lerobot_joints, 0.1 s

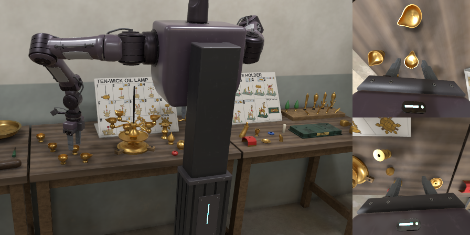R joints 102 34 -128 109 -58 1 -25, 426 -156 921, 0 0 -100, 10 -100 0, 56. L joints 83 68 -122 95 -52 -6 -7, 401 397 826, 0 0 -100, 85 -53 0, 57. Torso joints 814. Base. Camera -1132 511 1536, 87 -34 -35, -34 -94 6
{"right_j1.pos": 102.4, "right_j2.pos": 34.1, "right_j3.pos": -127.6, "right_j4.pos": 108.6, "right_j5.pos": -57.6, "right_j6.pos": 0.5, "right_j7.pos": -24.5, "right_grip.pos": 51, "left_j1.pos": 83.1, "left_j2.pos": 68.0, "left_j3.pos": -121.9, "left_j4.pos": 94.9, "left_j5.pos": -51.7, "left_j6.pos": -5.9, "left_j7.pos": -6.5, "left_grip.pos": 52, "t1.pos": 813.5, "forward.pos": 0.0, "left.pos": 0.0, "turn_left.pos": 0.0}

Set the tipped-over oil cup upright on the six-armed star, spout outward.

{"right_j1.pos": 102.4, "right_j2.pos": 34.1, "right_j3.pos": -127.6, "right_j4.pos": 108.6, "right_j5.pos": -57.6, "right_j6.pos": 0.5, "right_j7.pos": -24.5, "right_grip.pos": 51, "left_j1.pos": 81.4, "left_j2.pos": 66.9, "left_j3.pos": -122.0, "left_j4.pos": 93.5, "left_j5.pos": -49.9, "left_j6.pos": -5.9, "left_j7.pos": -6.7, "left_grip.pos": 52, "t1.pos": 813.5, "forward.pos": 0.0, "left.pos": 0.1, "turn_left.pos": 0.0}
